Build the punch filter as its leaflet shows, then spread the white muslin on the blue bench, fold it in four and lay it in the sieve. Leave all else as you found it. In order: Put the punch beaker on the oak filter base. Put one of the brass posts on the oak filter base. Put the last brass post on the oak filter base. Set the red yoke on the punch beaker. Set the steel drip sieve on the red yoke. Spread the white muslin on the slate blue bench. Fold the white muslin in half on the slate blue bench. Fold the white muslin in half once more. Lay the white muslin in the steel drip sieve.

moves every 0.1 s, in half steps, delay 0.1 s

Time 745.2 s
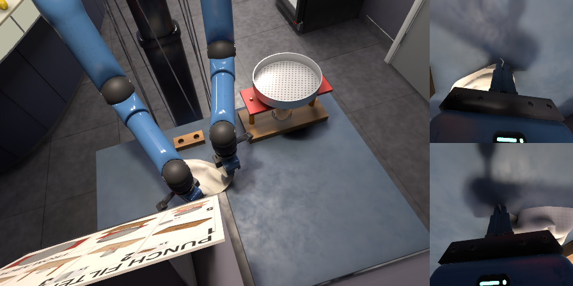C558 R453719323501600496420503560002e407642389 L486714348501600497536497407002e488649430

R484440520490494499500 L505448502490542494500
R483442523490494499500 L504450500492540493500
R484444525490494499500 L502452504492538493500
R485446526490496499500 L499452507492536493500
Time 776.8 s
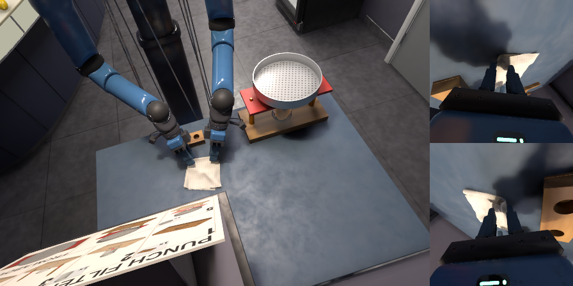C558 R450717363533587463492542591025e369649432 L470717365474587457508458410025e489649468

R498480501511500503500 L500480500511500499500
R497492499522502504517 L501494497522500499517
R498490492539504509500 L504492491540500499500
R499480485551502511500 L506482485554500498500
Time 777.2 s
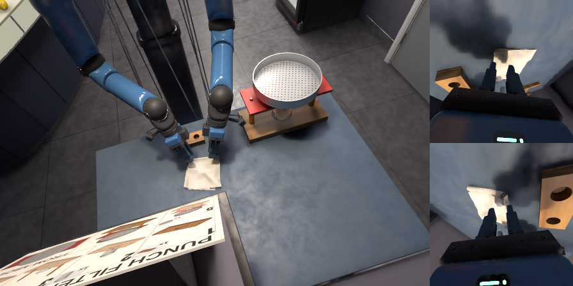C558 R450713363531590470492534594025e371649431 L470713365475590465508466406025e489649465

R498478483546500509500 L507480483549500498500
R498484488532500508500 L507486487533500498500
R498490496516500505500 L504490495518500499500
hold
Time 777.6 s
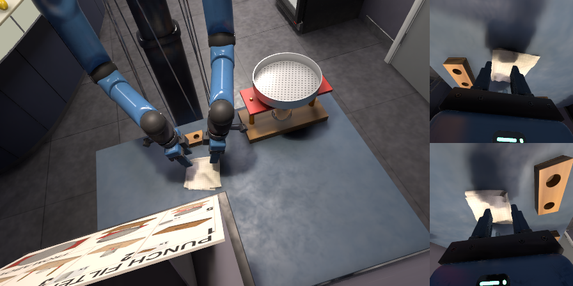C558 R450709360524597500492503600042e383651422 L472709362476597496508498400042e488651445

hold
hold
hold
R501502497
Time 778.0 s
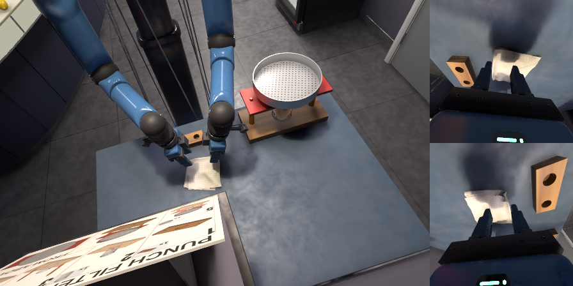C558 R449708361524597502491501600042e384651421 L472708363476597498508500400042e488651443

hold
hold
R502514508501498497500 L495514507499498503500
R503532514502496495500 L490532515498496505500
